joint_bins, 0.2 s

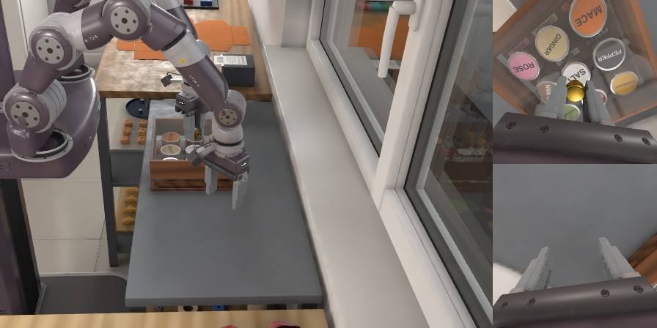R joints 10 25 27 88 0 40 -55, 468 -257 117, -1 1 -100, -70 71 1, 70. L joints -25 20 29 98 0 33 -21, 404 31 113, 0 0 -100, 71 71 0, 27. Torso joints 691. Base. Camera 376 -1296 893, 11 83 -55, 99 -9 6

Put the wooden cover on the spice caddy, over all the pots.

128 128 128 128 128 128 128 191 128 134 131 126 128 121 128 0 128 128 128 128
